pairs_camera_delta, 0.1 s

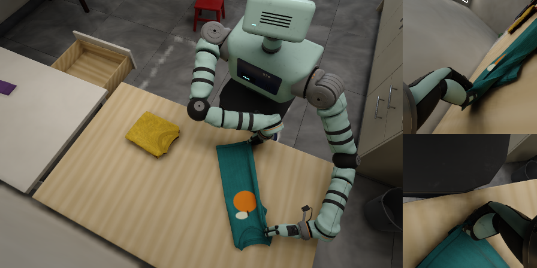R 218 43 1055, -69 39 61, 72 24 66, 0, tips 15 37 102, 18 49 105, 7 47 104. L 260 379 883, -55 43 72, 83 17 54, 0, tips 14 -36 102, 17 -49 105, 2 -46 104. Base. Camera 995, -2 -45 -89

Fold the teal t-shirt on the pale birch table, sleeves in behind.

R: position x=+8 y=+0 z=+2 rotation rx=-0.1 ry=-0.1 rz=+0.0 thumb thumb_x=+4 thumb_y=+31 thumb_z=-21 index index_x=-2 index_y=-25 index_z=-14 middle middle_x=-3 middle_y=-11 middle_z=-6 | L: position x=+7 y=+1 z=+3 thumb thumb_x=+4 thumb_y=-33 thumb_z=-22 index index_x=-1 index_y=+27 index_z=-15 middle middle_x=+2 middle_y=+11 middle_z=-6 | base forward=+0 left=+0 turn_left=+0.0
